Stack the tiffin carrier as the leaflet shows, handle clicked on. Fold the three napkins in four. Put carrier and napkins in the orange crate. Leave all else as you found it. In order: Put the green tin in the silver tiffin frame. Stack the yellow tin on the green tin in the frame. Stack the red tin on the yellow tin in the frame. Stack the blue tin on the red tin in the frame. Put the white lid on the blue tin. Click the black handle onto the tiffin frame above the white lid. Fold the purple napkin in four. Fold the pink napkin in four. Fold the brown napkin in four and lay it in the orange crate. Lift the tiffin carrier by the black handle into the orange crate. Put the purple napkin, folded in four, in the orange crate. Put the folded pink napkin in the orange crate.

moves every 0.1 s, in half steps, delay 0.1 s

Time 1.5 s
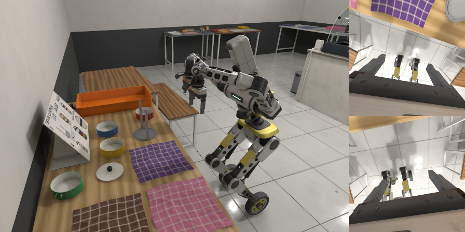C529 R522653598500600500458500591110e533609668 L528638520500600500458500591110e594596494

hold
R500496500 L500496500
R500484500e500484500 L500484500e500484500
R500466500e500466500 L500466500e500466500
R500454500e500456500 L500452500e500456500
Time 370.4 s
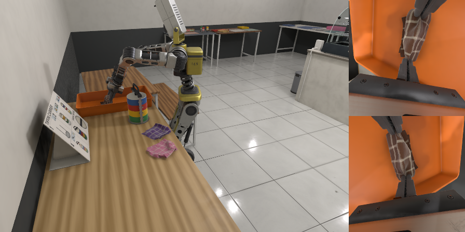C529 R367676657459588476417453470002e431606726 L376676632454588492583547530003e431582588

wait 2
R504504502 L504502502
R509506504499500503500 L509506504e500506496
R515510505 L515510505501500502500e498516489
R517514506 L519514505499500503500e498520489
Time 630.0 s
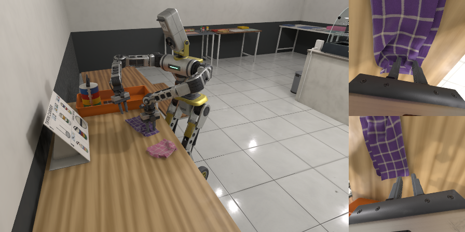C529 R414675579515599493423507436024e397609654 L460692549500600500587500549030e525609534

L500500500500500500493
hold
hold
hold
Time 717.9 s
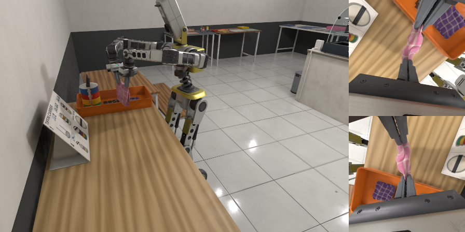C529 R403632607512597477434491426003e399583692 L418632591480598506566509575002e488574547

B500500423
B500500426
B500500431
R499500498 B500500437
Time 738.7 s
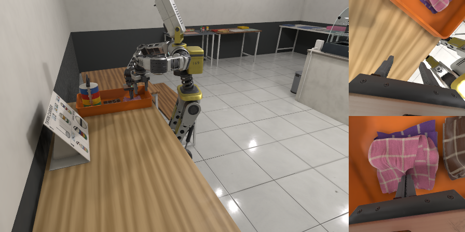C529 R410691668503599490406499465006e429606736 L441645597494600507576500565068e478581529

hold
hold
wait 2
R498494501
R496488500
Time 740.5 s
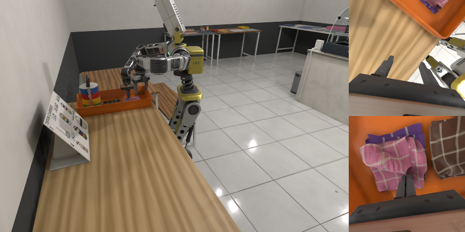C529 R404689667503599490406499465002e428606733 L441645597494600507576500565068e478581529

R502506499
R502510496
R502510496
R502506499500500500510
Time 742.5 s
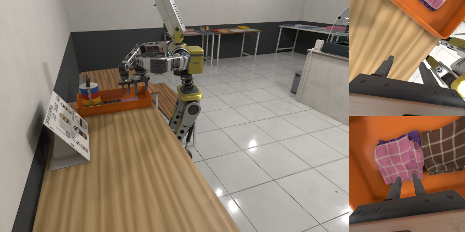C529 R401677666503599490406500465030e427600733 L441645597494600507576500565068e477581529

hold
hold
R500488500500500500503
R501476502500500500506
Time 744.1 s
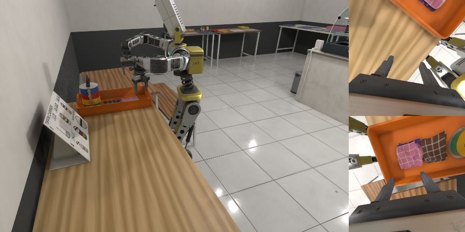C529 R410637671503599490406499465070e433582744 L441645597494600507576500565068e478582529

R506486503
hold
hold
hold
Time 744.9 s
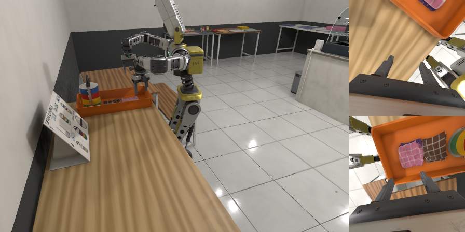C529 R411634671503599491406500466070e434580745 L441645597494600507576500565068e478582529

hold
hold
hold
hold
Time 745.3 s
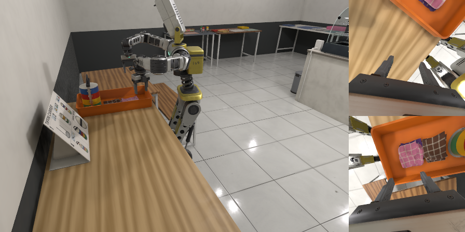C529 R411634671503599491406500466070e434580745 L441645597494600507576500565068e478582529

done
